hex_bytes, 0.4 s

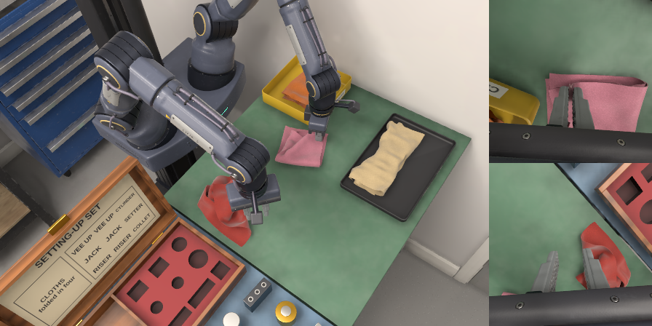R -68 929 477, 0 100 0, -98 0 -20, 30. L 113 1062 789, 0 100 0, -30 0 -95, 5. Camera 1091, -9 83 55, 99 10 0

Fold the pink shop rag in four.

7FE7FC800800800800B948027C180B8037FA801D7F
